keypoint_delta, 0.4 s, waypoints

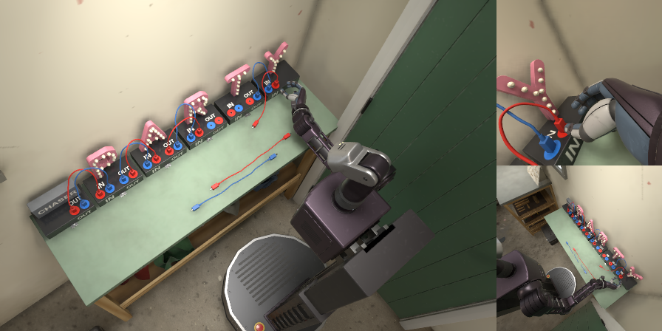R 295 1357 955, -65 37 67, 69 -7 72, 24, tips 14 21 105, 21 58 105, 5 57 105, -8 34 51, -18 34 46. Base. Camera 2285, 10 90 42, 99 -11 0

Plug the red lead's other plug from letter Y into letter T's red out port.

R556471428502500503496500496t499501500i499498500m500500500r500499505l501499504 B500500500
